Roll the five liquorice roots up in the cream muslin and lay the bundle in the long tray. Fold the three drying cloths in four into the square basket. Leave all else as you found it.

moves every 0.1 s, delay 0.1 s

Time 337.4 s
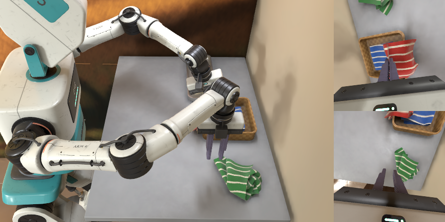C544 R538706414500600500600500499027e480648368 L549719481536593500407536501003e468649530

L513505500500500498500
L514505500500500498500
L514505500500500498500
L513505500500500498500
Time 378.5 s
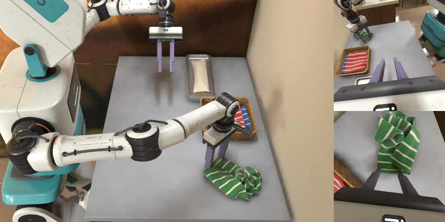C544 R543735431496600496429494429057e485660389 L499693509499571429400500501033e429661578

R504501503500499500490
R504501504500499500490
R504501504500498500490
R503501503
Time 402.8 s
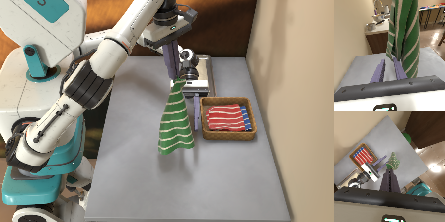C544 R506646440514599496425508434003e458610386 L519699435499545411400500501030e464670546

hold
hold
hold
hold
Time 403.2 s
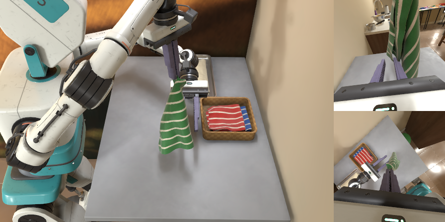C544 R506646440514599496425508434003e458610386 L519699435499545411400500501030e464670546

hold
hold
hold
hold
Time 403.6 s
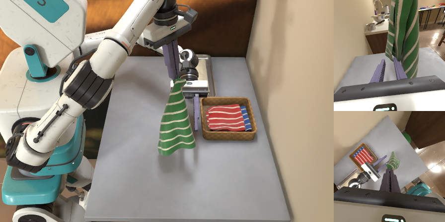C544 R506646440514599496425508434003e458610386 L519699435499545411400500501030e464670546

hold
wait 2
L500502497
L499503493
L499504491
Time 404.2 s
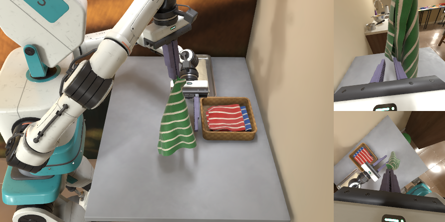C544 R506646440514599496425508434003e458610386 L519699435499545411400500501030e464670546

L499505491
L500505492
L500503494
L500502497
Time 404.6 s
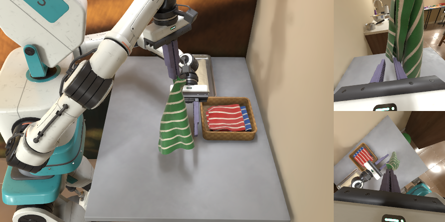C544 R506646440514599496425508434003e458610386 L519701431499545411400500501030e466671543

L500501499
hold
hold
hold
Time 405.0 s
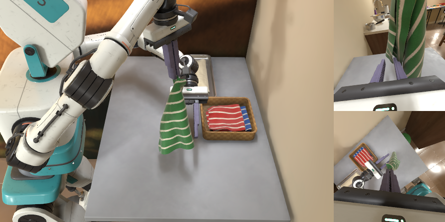C544 R506646440514599496425508434003e458610386 L519701430499545411400500501030e466671543

hold
hold
hold
hold
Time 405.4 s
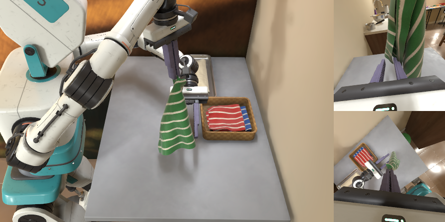C544 R506646440514599496425508434003e458610386 L519701430499545411400500501030e466671543

hold
L500500500500500500484
hold
hold
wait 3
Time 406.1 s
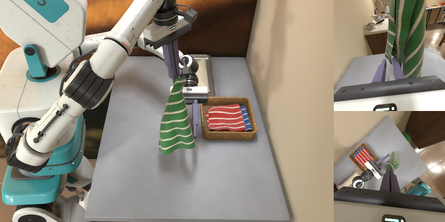C544 R506646440514599496425508434003e458610386 L519701430499545411400500501014e466671543

L500500500500500500486
hold
hold
hold
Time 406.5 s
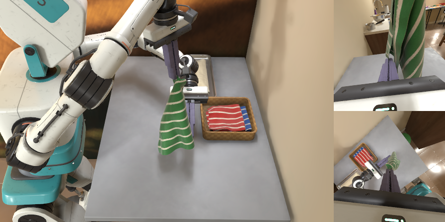C544 R506646440514599496425508434003e458610386 L519701430499545411400500501002e466671543

hold
hold
hold
hold
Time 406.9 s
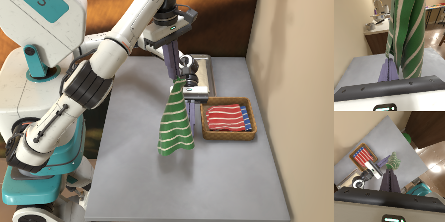C544 R506646440514599496425508434003e458610386 L519701430499545411400500501002e466671543

hold
hold
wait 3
R498500500500496500500 L498500506502500499500
R496500501499492500500 L496500513504500499500
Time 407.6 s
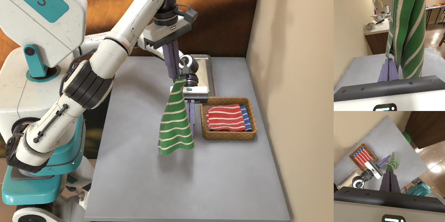C544 R506646440514599496426508433003e458610386 L519701430499545411400500501002e466671543

R495500501499490500500 L495500517505500499500e493487512
R495501501499489500500 L494500517505500499500
R495501500499488500500 L494499518505500499500
R495500500499488500500 L494498519506501499500
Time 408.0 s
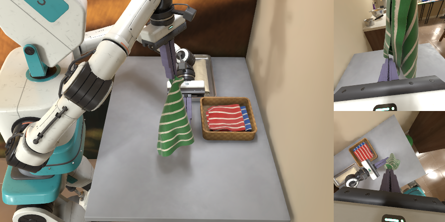C544 R504646440515599497437507422003e458610384 L516701438501552414400502500002e463667548

R495500501499487500500e495498497 L494498520506501499500
R494500501498486500500e492495497 L494497520506500499500
R494500501498486500500e494496496 L492495521506500498500
R494500501498486499500 L492494522507500498500
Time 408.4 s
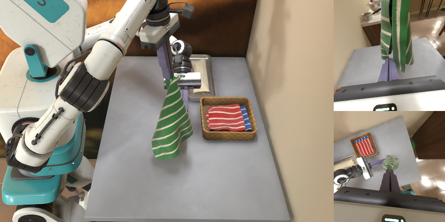C544 R501646441516599498454505411003e456609383 L514700446502559419400504501002e459662553

R494501501499485499500 L493495522507500499500
R493500501498484500500 L493495523507500498500
R493500500498484500500 L492495523507500498500
R493501501498484500500 L492494524508499498500
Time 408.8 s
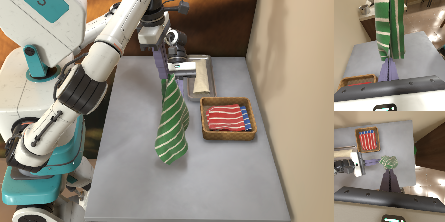C544 R498646441517599499476503403003e456609380 L510698456504567426400507501002e454657558

R493501501498483499500 L492492523508499499500e487482508
R493501501498483499500 L492491523508500499500
R493500501497483499500 L492489524508500498500
R493500501497483500500 L492488523508499498500
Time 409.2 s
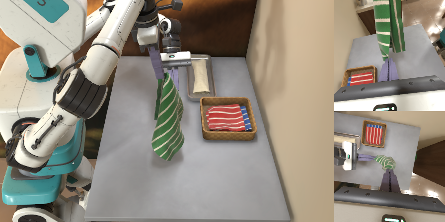C544 R495647442519598500502500400003e456610378 L507694467507575434400509501002e449650562

R493501501497483500500 L490487522508499498500
R494501500498482499500 L489486522508500498500
R493501501498482499500 L489485521508500498500
R493501501497483499500e496497496 L489484520508499499500
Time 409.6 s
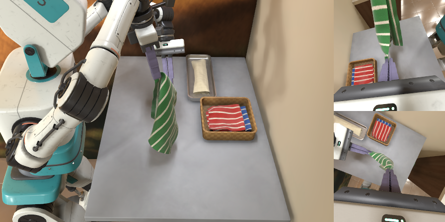C544 R492647442520598502532495405003e457611376 L502687478510583445401513501002e441644566

R493502501497483499500e492494496 L489484519508499498500
R492502501497482499500e495497495 L489484518508499498500
R493503501497482499500e500501495 L489484517507499498500
R493504501497483499500e502503495 L489484516507499499500
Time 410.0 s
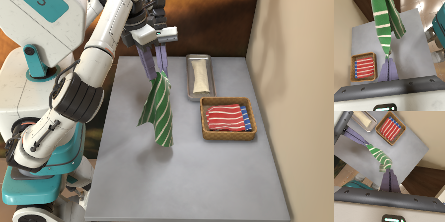C544 R489648442521598502553490416003e455610374 L498681485514588454401516501002e437640567

R492506501497484499500e502504495 L488485515508499499500
R492508501497484499500 L488486514508499498500
R492508501497484499500 L487487513508499498500
R491509501497484499500 L488488512507499498500
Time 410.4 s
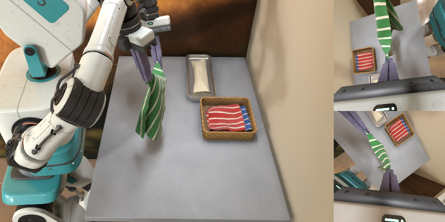C544 R485651443523597503574485434003e457611372 L492674493517592466402519501002e432635568

R491509501497484499500 L488489511507498499500
R491510501498484499500 L488489511507498499500
R492510500498485499500 L488489509507499498500
R492510500497486499500 L488490508506499498500
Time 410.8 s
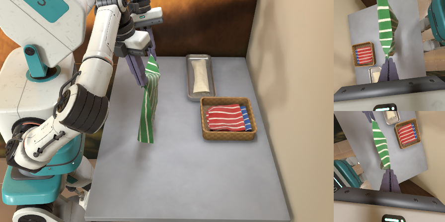C544 R482655443524597505586482452003e458613370 L487670497520595475402521501002e429632568

R492511501497487499500 L488491507506499499500e492490498
R492511502497487499500 L489491506506499499500
R492510501497488499500 L490491504506499499500
R492509500498488499500 L490492504505499499500
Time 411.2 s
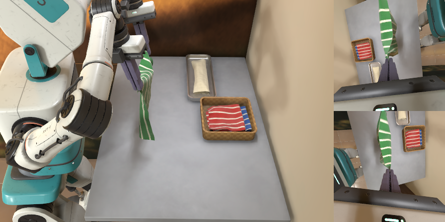C544 R478660444525597505593478471003e460615368 L482665500523596484403523501002e426629567

R493509500498489499500 L491493503504499499500
R494509500498490499500 L491493502504499499500
R495508501498491499500 L492493502504499499500
R495506501498491499500e499500499 L493493502504499499500
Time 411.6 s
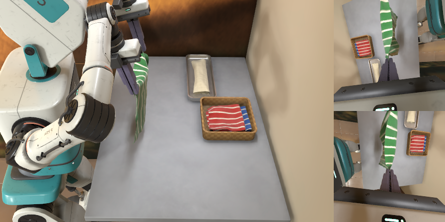C544 R475664444525596506596475488003e461617367 L478662501525597491403525501002e424626566

R495506501498492499500 L494493501504499499500
R496504500499494500500 L494494500503499499500
R498502500499496500500
hold
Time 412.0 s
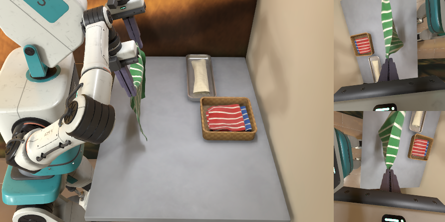C544 R474666444526596507597474499003e461617367 L476659501526596496404526501002e423623564

R500500500500500500500
R500500500 L500500500
hold
hold
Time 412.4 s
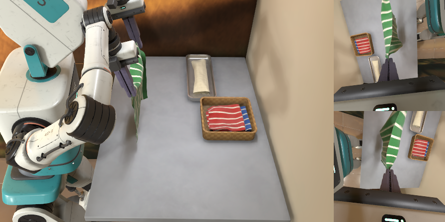C544 R473666444526596507597474499003e461617367 L476659501526596496403526501002e423623564

hold
hold
hold
hold
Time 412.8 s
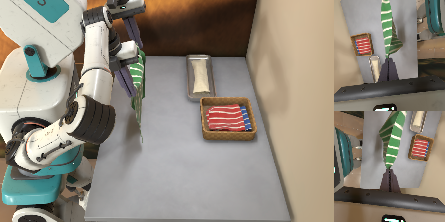C544 R473666444526596507597474499003e461617367 L476659501526596496403526501002e423623564

hold
hold
hold
hold
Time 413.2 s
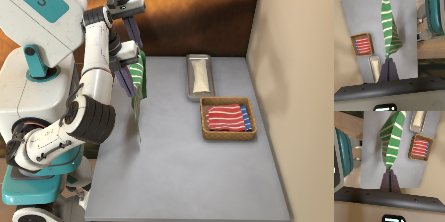C544 R473666444526596507597474499003e461617367 L476659501526596496403526501002e423623564

hold
hold
hold
hold
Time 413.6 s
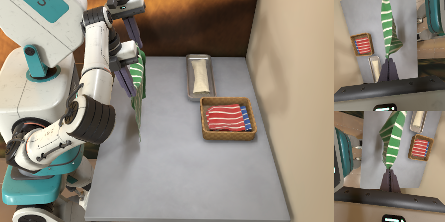C544 R473666444526596507597474499003e461617367 L476659501526596496403526501002e423623564

hold
hold
hold
hold
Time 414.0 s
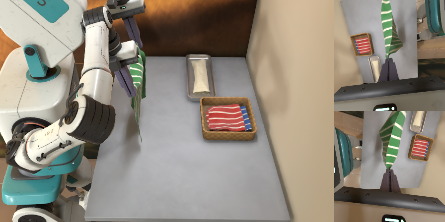C544 R473666444526596507597474499003e461617367 L476659501526596496403526501002e423623564

hold
hold
hold
hold
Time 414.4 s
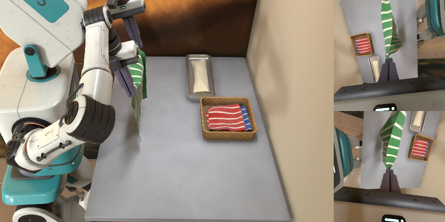C544 R473666444526596507597474499003e461617367 L476659501526596496403526501002e423623564

hold
hold
hold
hold
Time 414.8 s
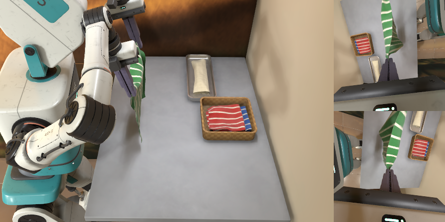C544 R473666444526596507597474499003e461617367 L476659501526596496403526501002e423623564

hold
hold
hold
hold
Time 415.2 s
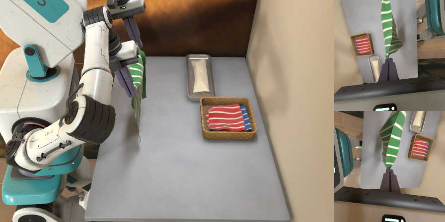C544 R473666444526596507597474499003e461617367 L476659501526596496403526501002e423623564

hold
hold
hold
R501505499 L500508501501500500500
R501509498 L500516501502499500500
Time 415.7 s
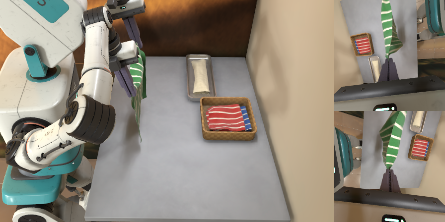C544 R473666444526596507597474499003e461617367 L476659501526596496403526501002e423623564

R502511498 L500519502503499500500
R503512497 L501519502504499500500e500501501
R505513498 L503519501503499500500e502500499
R508513498 L506517500503499500500
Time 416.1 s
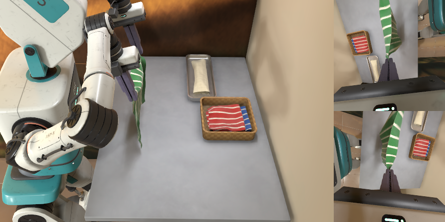C544 R474670443526596507597474499003e462619365 L476667502526597501403526501002e424624565

R510512499 L510515501503500500500
R512512499500500499500 L513513501502500499500
R513511499 L513511500
R513510500 L513510500
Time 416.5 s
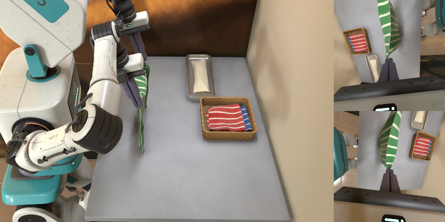C544 R479676443526596507597474499003e465622364 L480674502526596505404526501002e427625564

R514509500 L515509500
R516508500 L516509500
R516508500 L516509500
R516509500 L516509500
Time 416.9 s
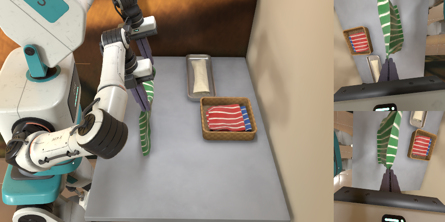C544 R485680442526596506596474499003e467625364 L486678502526596505404526501002e431626563

R516510500 L516509500
R515511500 L515511500e506500496
R515512500500500499500 L515512500e506501496
R515512500 L515512500
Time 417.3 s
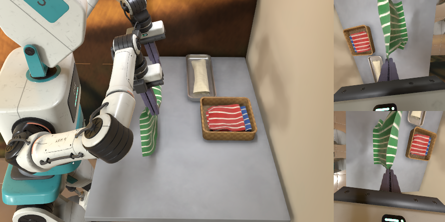C544 R492685442526596506596474499003e469629364 L493683502526596505403526501002e434627561

R515513500 L515513500500500499500
R515513500 L515513500
R514514500 L514514500
R514514500e503505500 L514514500
